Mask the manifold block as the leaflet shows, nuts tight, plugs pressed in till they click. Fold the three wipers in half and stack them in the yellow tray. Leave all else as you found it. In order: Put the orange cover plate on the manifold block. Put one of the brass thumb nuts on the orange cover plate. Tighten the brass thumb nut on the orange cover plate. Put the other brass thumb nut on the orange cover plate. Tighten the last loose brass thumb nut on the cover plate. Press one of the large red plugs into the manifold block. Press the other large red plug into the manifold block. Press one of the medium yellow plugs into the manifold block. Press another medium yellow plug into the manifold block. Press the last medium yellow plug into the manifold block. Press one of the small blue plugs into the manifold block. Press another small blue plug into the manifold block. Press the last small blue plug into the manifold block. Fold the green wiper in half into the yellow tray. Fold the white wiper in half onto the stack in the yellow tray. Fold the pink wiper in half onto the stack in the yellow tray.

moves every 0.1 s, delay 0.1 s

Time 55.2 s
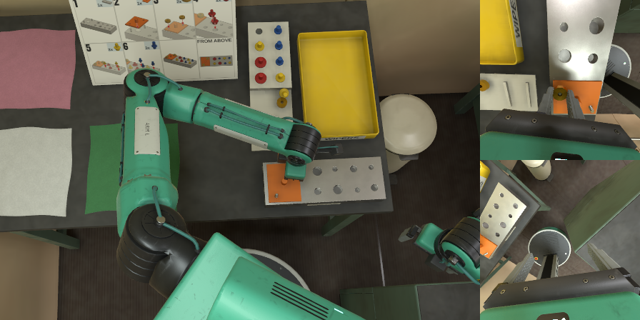C575 R607783272500600499582499443110e666738202 L537827333499600500483500401027e450769360

L500499500500515500500
L500499500500515499500
L499499499500515499500
L499499499500515500500
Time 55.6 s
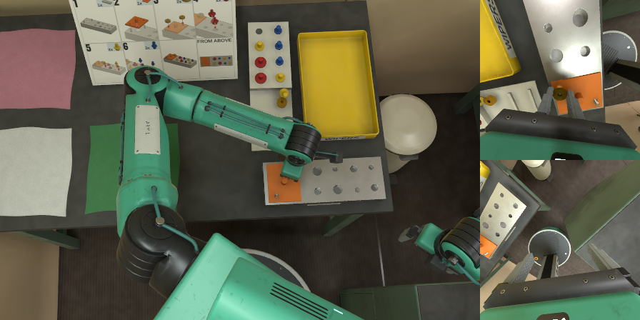C575 R607783272500600499582499443110e666738202 L537827333500600500461500408027e450768360

L499499499500515500500
L500499499500515500500
L500499499500515500500
L499499499500515500500
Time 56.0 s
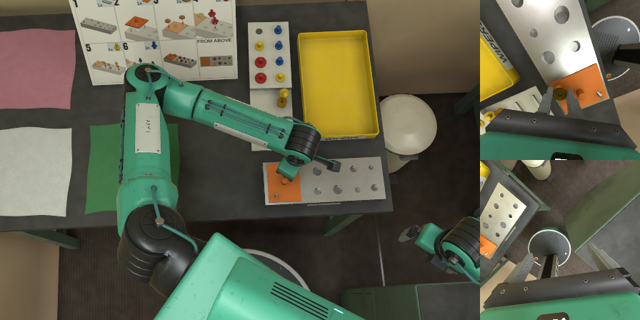C575 R607783272500600499582499443110e666738202 L537827333499600500441500419027e450766361

L499499499500515500500
L499499499500513500500
L499499500500507500500
hold
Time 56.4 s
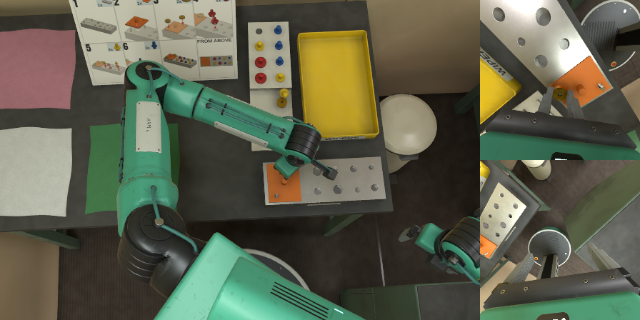C575 R607783272500600499582499443110e666738202 L537827333499600500426500433027e450765362

hold
L500499499500506500500
L499499499500522500500
L499499499500535500500
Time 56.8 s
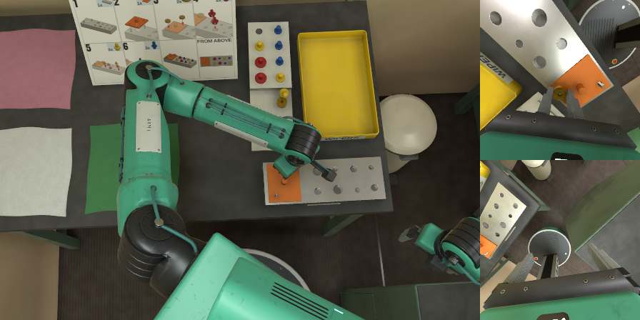C575 R607783272500600499582499443110e666738202 L537827333499600501420500440027e451764362

L499499499500539500500
L499499499499539500500
L499499499500539500500
L499499499500540500500
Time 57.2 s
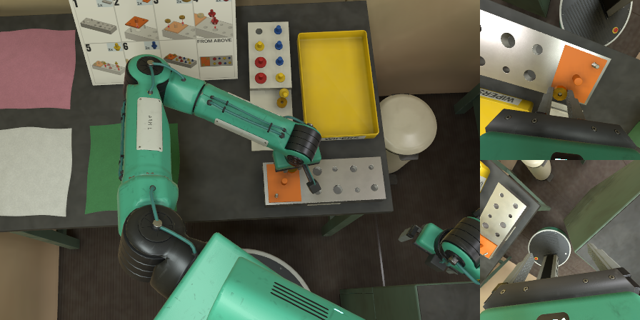C575 R607783272500600499582499443110e666738202 L537827333500600500400500494027e452760364

L499499499500540500500
L499500499500540500500
L499500499500539500500
L499500499500539500500
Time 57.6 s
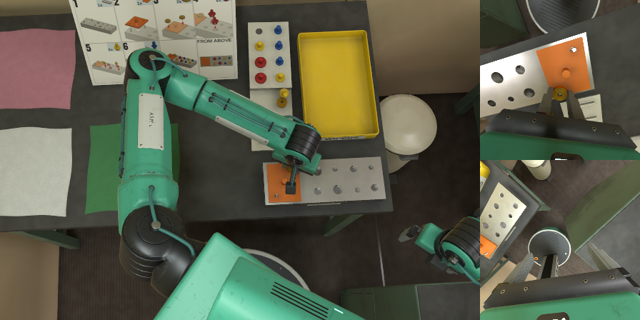C575 R607783272500600499582499443110e666738202 L537827333500600501415499552027e453756366

L499499500500540500500
L499499500500540500500
L499499500500539500500
L499499499500539500500
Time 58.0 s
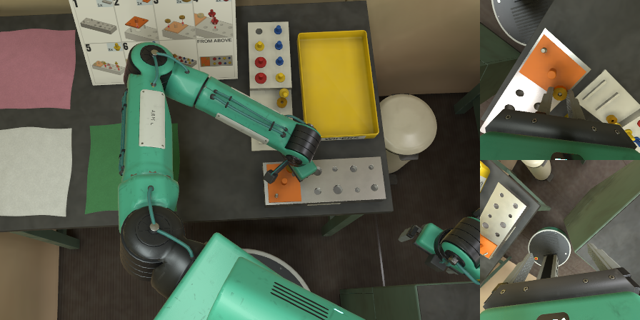C575 R607783272500600499582499443110e666738202 L537827333500600501460499592027e454752367

L499499499500533500500
L499499499500518500500
hold
hold
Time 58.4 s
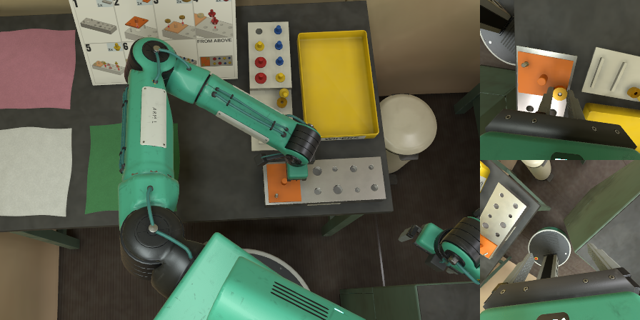C575 R607784272500600499582499443110e666738202 L537827333500600501497499600027e455750368

L499499499500500500515
hold
hold
hold
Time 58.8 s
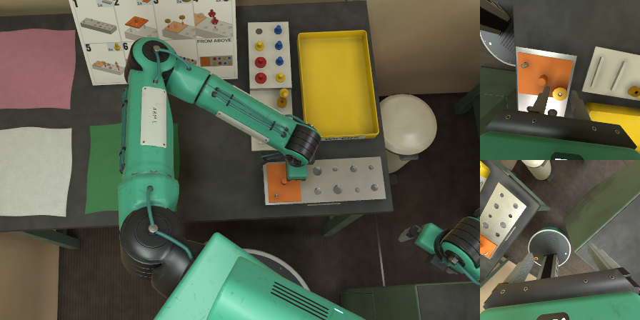C575 R607783272500600499582499443110e666738202 L537827332500600501497499600042e455750368

hold
L499500500500491500500
L500499500500468500500
L500499500501449500500
L499499499501442500500
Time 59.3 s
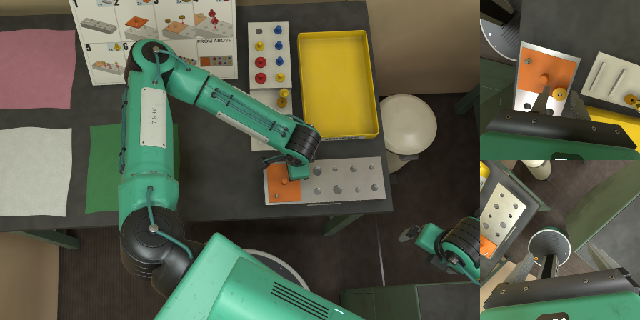C575 R607783272500600499582499443110e666738202 L538827333500600501465499594042e454753367

L499499499500441500500
L499500499500441500500
L499500499501441500500
L499499499501441500500
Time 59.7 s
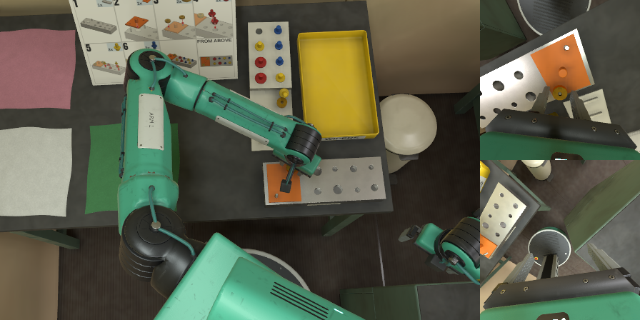C575 R607783272500600499582499443110e666738202 L537827333499600501405499531042e452760364

L499499499500441500500
L499500499500441500500
L500500500501442500500
L500499500501442500500
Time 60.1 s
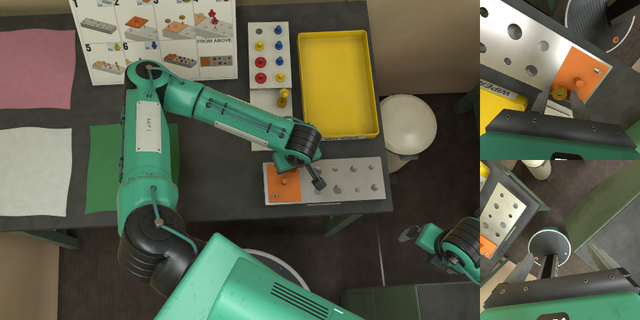C575 R607783272500600499582499443110e666738202 L537827333499600500417499445042e450767361

L499499499500441500500
L499499499500441500500
L500499499500451500500
L499500499500474500500
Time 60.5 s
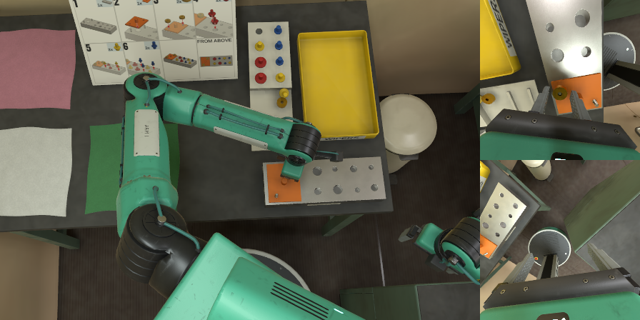C575 R607783272500600499582499443110e666738202 L537827333499600500489499401042e449775357

L499500499500492500500
hold
hold
hold
L499499500501500500494
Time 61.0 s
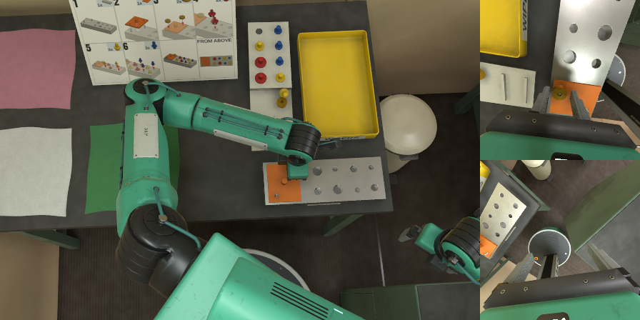C575 R607783272500600499582499443110e666738202 L537827332499600499504499400042e449775356

hold
hold
L500500499500501500494
hold
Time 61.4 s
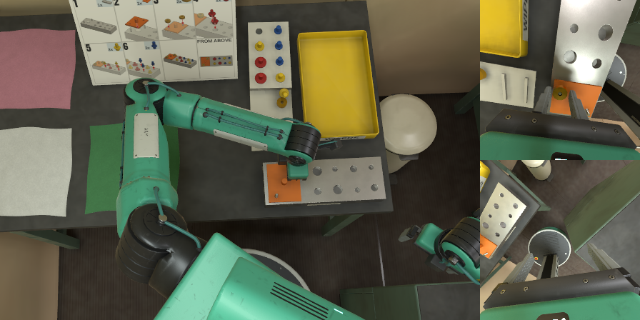C575 R607783272500600499582499443110e666738202 L537827333499600500503500400030e449775356

L499499499500500500494
hold
L499499499500500500494
hold
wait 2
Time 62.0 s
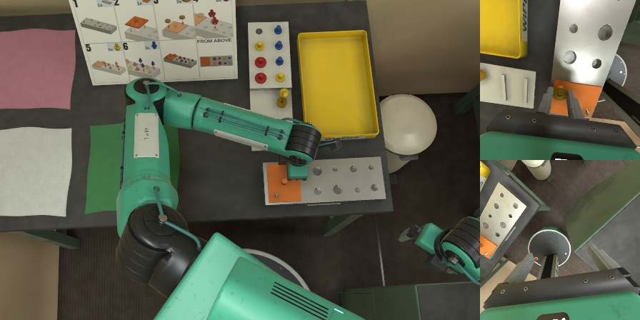C575 R607783272500600499582499443110e666738202 L537827333499600500503500400027e449775356

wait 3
L499499499500506500500
L499499499500521500500
L499499499500534500500
L499499499500539500500
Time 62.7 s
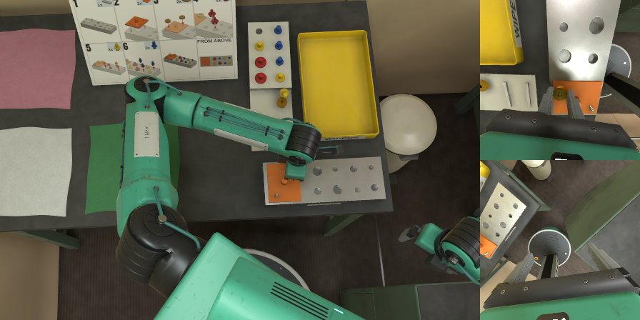C575 R607783272500600499582499443110e666738202 L537827333499600500474500403027e449773358

L499499499499539500500
L499499499499539500500
L499499500500539500500
L499499500500539500500
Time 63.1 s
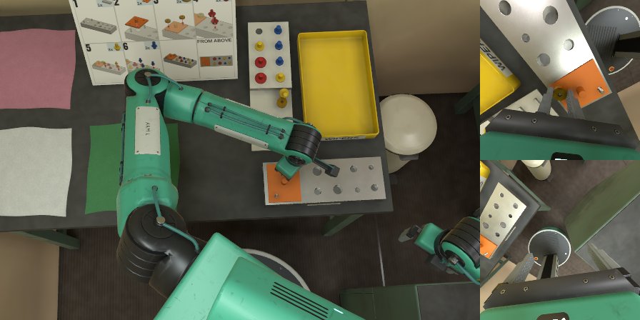C575 R607783272500600499582499443110e666738202 L537827332499600500424499435027e450768360

L499499500500539500500
L499499500500539500500
L499499499500539500500
L499499499500539500500
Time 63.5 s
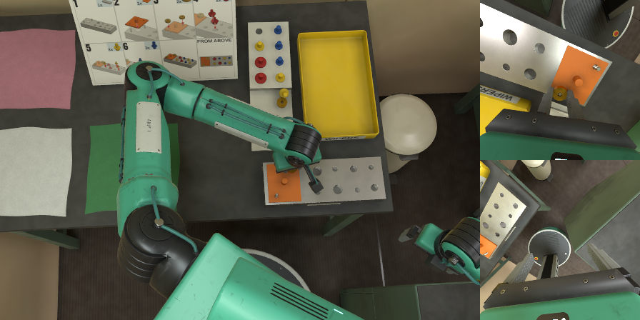C575 R607783272500600499582499443110e666738202 L537827332499600501401499489027e451764362

L499499499500539500500
L499499499500539500500
L499499499500539500500
L499499500500539500500
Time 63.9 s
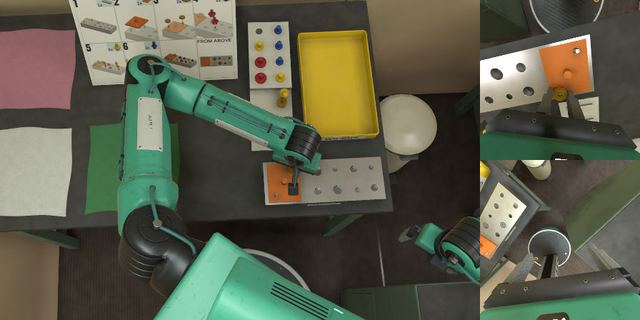C575 R607783272500600499582499443110e666738202 L537827332500600501411499546027e452760364

L499499500500539500500
L499499500500539500500
L499499500500539500500
L499499499500539500500
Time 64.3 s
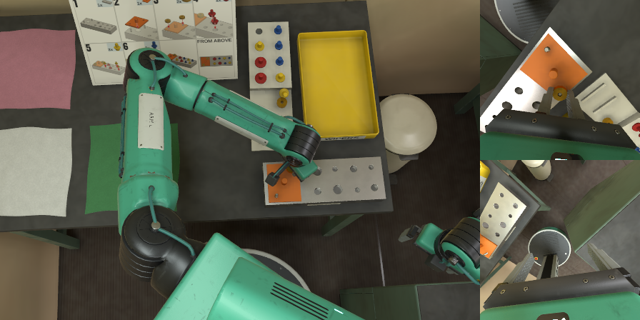C575 R607783272500600499582499443110e666738202 L537827333500600501453499588027e453756366

L499499499500539500500
L499499499500533500500
L499499499500518500500
hold
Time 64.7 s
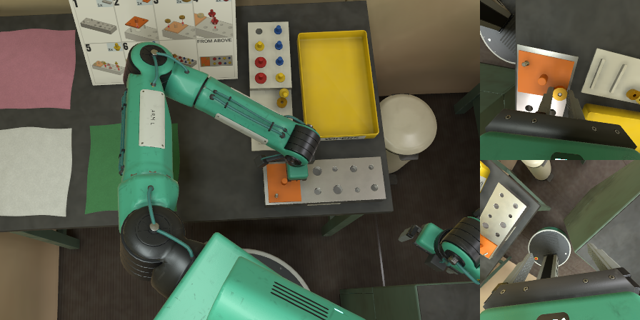C575 R607783272500600499582499443110e666738202 L537827333501600501497499600027e453753367

hold
L499499499500500500515
hold
hold
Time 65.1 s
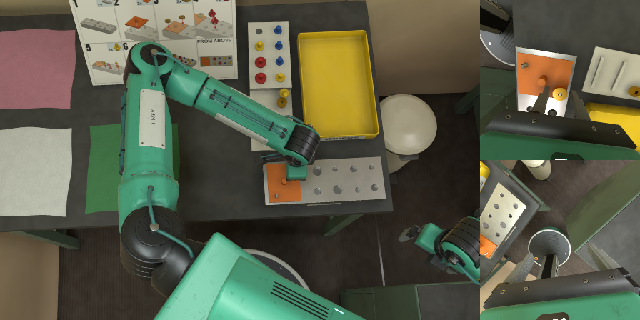C575 R607783272500600499582499443110e666738202 L537827332500600501497499600042e453753367

hold
hold
L500499500500491500500
L500499500500468500500
L499500499500449500500
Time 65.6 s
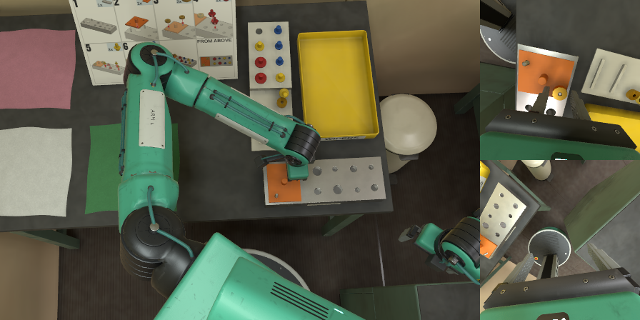C575 R607783272500600499582499443110e666738202 L537827333500600501475499597042e453754366

L499500499501442500500
L499499500501441500500
L499499500500441500500
L499500499500441500500
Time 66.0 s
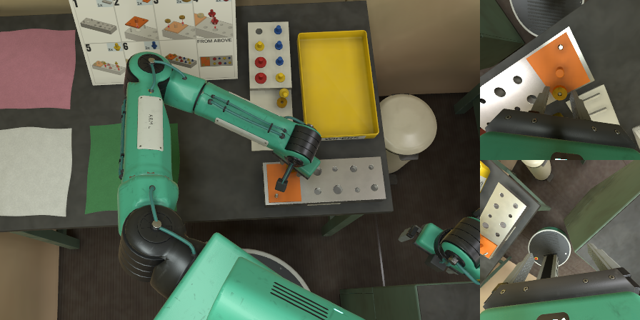C575 R607783272500600499582499443110e666738202 L537827333499600501409499542042e451761363

L499500499501441500500
L500499499501441500500
L500499499500441500500
L499499499500442500500
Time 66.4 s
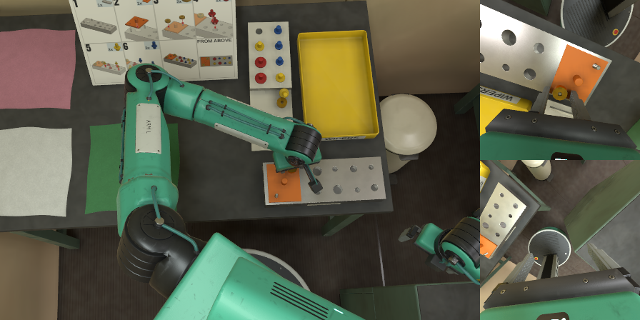C575 R607783272500600499582499443110e666738202 L537827333499600500411499455042e450769360

L499500499500442500500
L499500499500441500500
L499499499500441500500
L500499499501451500500
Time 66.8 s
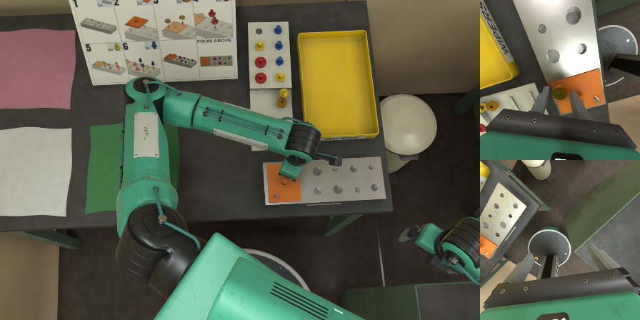C575 R607783272500600499582499443110e666738202 L537827333499600499480499402042e448776355

L500500499501474500500
L499500499500492500500
L499499500
hold
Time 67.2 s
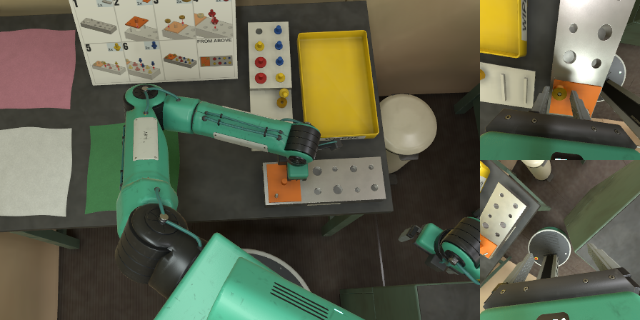C575 R607783272500600499582499443110e666738202 L537827332499600499504499400042e448779354

hold
L499499499500500500494
hold
L499499499500501500494
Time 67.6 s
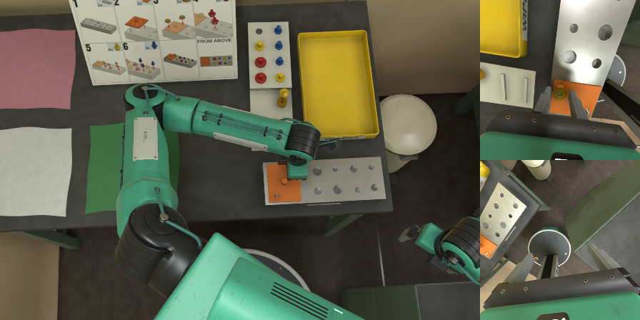C575 R607783272500600499582499443110e666738202 L537827333499600499504499400036e448779354

hold
L499500500500500500494
hold
L499500499500500500494
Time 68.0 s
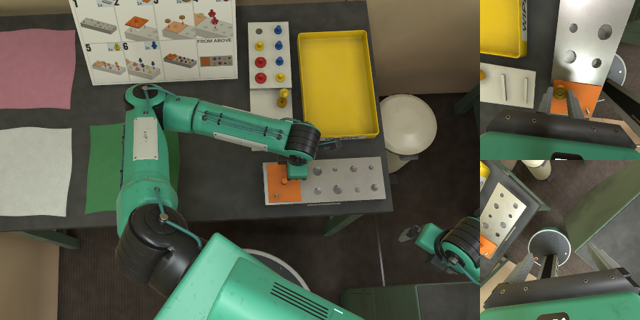C575 R607783272500600499582499443110e666738202 L537827333499600499503499400027e448778354

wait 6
L500499499500506500500
L500499499500521500500
L500499499500534500500
L499499500500539500500
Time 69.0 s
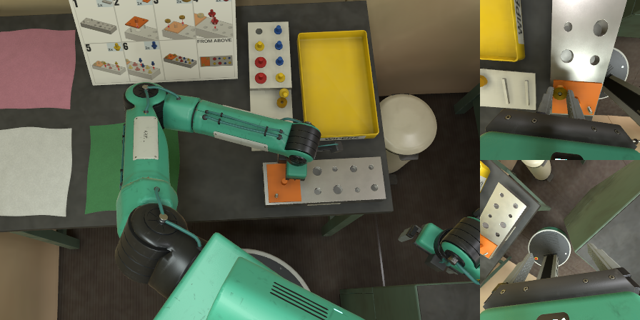C575 R607783272500600499582499443110e666738202 L537827333499600500482499402027e449776356

L499499500500539500500
L499499500500539500500
L499499500500539500500
L499499500500539500500
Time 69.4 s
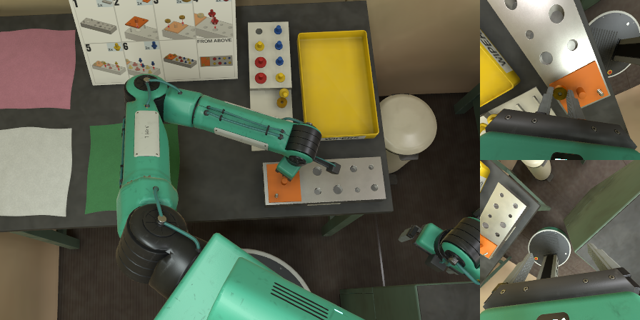C575 R607783272500600499582499443110e666738202 L537827333498600500429499429027e450771358

L499500500500539500500
L499500500500539500500
L500499499500539500500
L500499499500539500500
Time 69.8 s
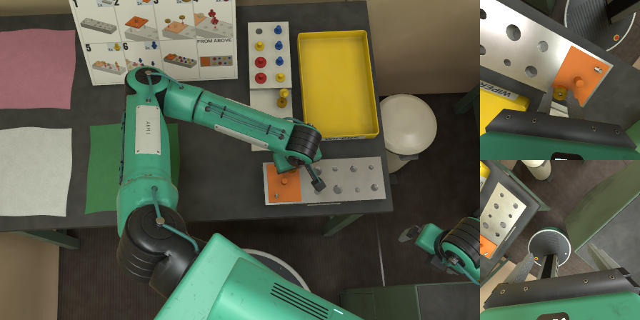C575 R607783272500600499582499443110e666738202 L537827333499600501402499481027e450767361

L500499499500539500500
L499499499500539500500
L499499499500539500500
L499499499500539500500
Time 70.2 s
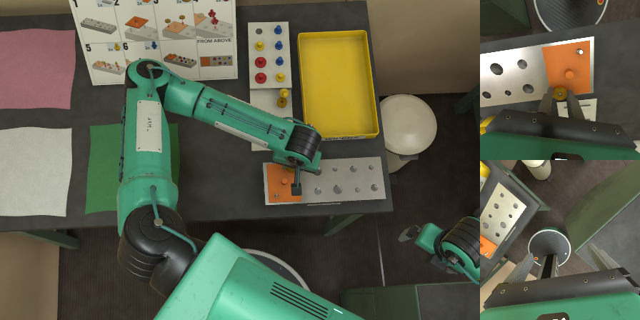C575 R607783272500600499582499443110e666738202 L537827333499600502408499540027e451762363

L499499499500539500500
L499500499500539500500
L499500499500539500500
L499500499500539500500
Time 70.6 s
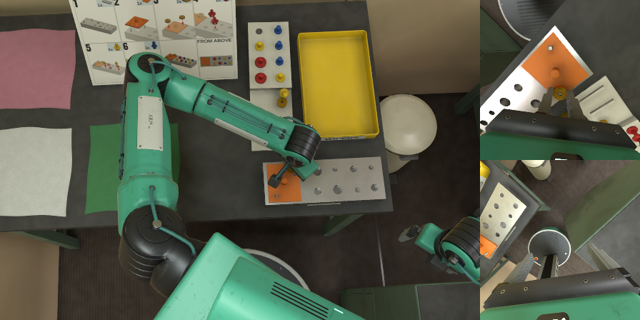C575 R607783272500600499582499443110e666738202 L537827333500600502447499585027e452758365

L499499499500539500500
L499499499500533500500
L499499499500518500500
hold
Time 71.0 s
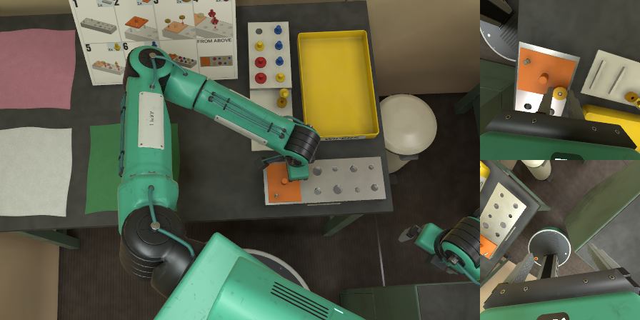C575 R607784272500600499582499443110e666738202 L537827333501600501496499600027e453755366

hold
L499499499500500500515
hold
hold
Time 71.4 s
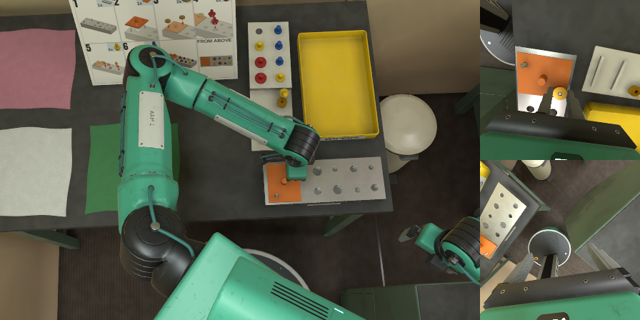C575 R607783272500600499582499443110e666738202 L537827333501600501497499600042e453755366

hold
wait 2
L499499499499500501500
hold
hold
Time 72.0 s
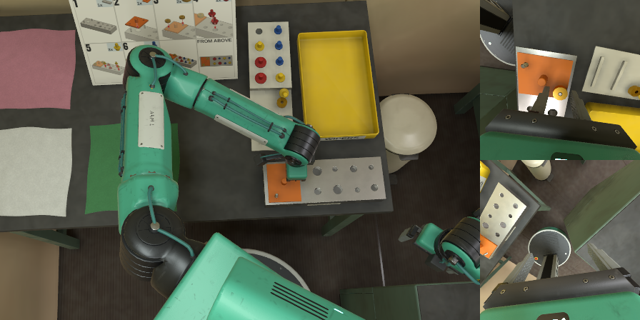C575 R607783272500600499582499443110e666738202 L537827332500600501497499600042e453755366

L499500500500496500500
L499500500500475500500
L499499499500453500500
L499499499500443500500
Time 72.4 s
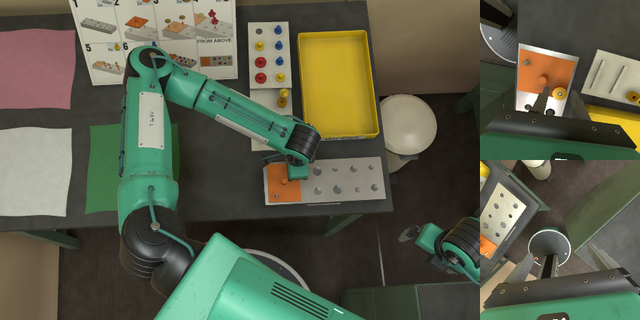C575 R607783272500600499582499443110e666738202 L537827333500600500471500596042e452758365

L500499499500441500500
L499500500500441500500
L499500499501441500500
L499499499501441500500
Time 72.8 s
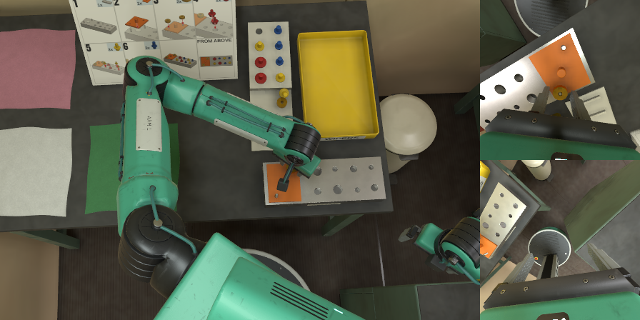C575 R607783272500600499582499443110e666738202 L537827333500600500407500538042e450765362

L500499499500442500500
L500499499500442500500
L499500500500441500500
L499500500500441500500
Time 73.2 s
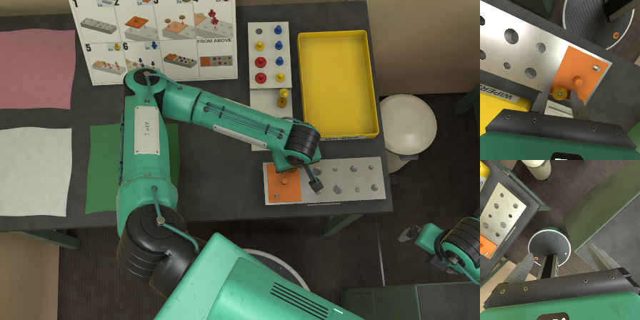C575 R607783272500600499582499443110e666738202 L537827333500600500413500451042e449772358

L499499499500441500500
L500499499500441500500
L500500499500445500500
L499500500500466500500
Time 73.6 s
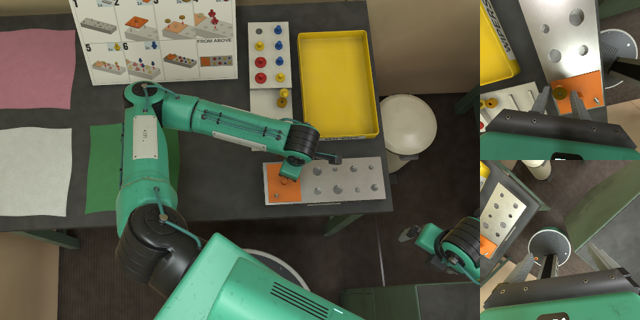C575 R607783272500600499582499443110e666738202 L537827333500600500483500401042e448780353

hold
hold
L500499499
hold
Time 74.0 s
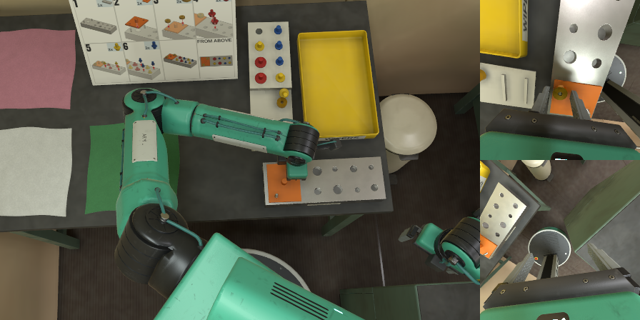C575 R607783272500600499582499443110e666738202 L537827333500600500503500400042e447781352

hold
hold
L499499499500500500494
hold
L499499500500500500494
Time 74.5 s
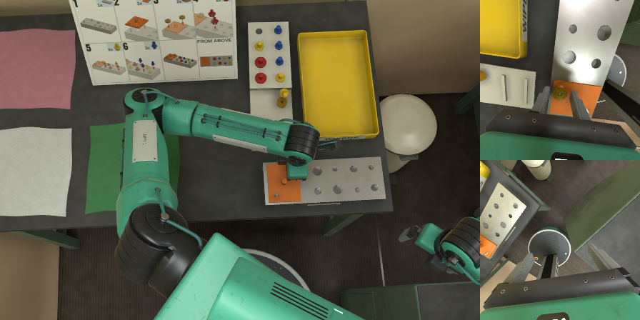C575 R607783272500600499582499443110e666738202 L537827332500600500503500400036e448781352

hold
L499500499500500500494
hold
L499500499501500500494
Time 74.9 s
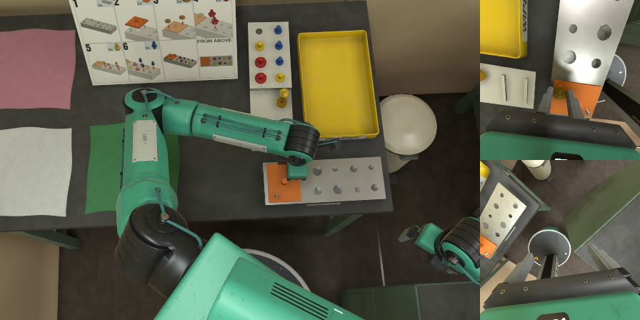C575 R607783272500600499582499443110e666738202 L537827333500600500503500400027e448781352

hold
hold
L499499499
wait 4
L499499499500509500500
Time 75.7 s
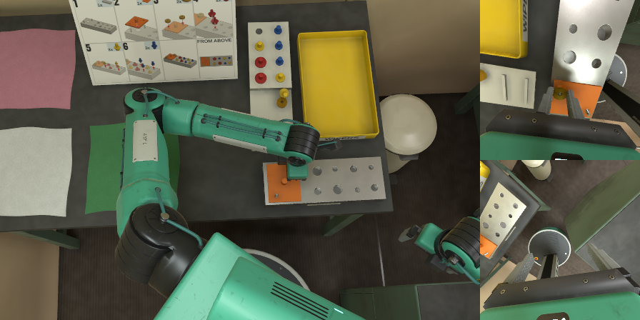C575 R607783272500600499582499443110e666738202 L537827333500600501503501400027e448781352

L499499499500524500500
L499499499500535500500
L499499500500539500500
L499499500500539500500
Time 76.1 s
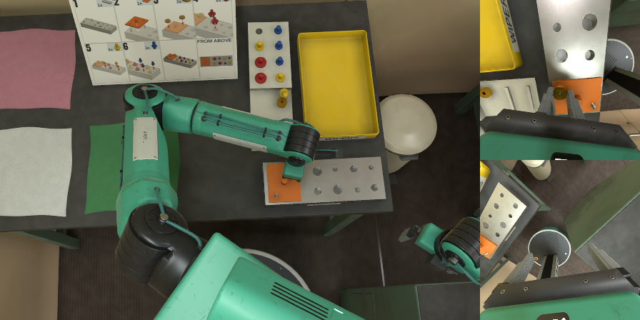C575 R607783272500600499582499443110e666738202 L537827333500600500464500407027e448777355

L499499500500539500500
L499499500500539500500
L499499500500538500500
L499499500500538500500
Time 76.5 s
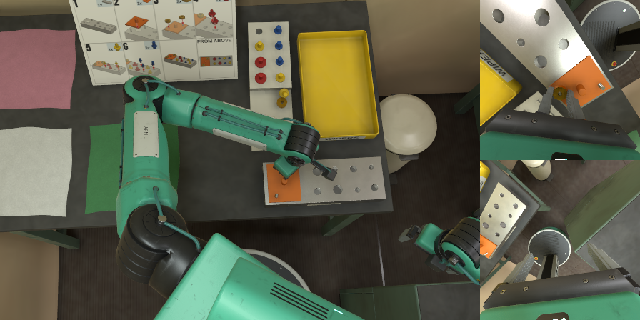C575 R607783272500600499582499443110e666738202 L537827333500600500418500443027e449772358

L499499499500539500500
L499499499500539500500
L499499499500539500500
L499500499500539500500
